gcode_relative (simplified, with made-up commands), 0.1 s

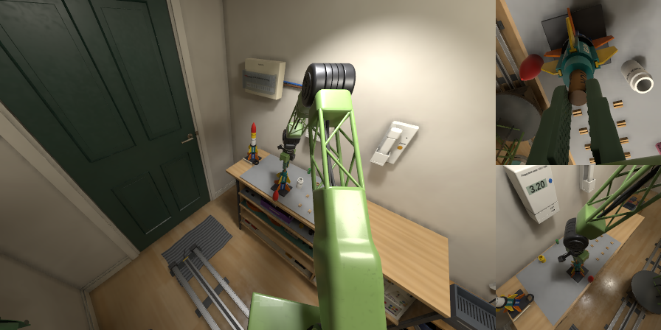R 908 119 212, 0 0 -100, 85 -53 0, 16. Base. Camera 24 210 931, 76 14 -63, 18 -98 0

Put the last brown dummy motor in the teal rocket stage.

G91 G1 X-0.4 Y-0.1 Z-2.7 A0.0 B0.0 C0.0 S0.0
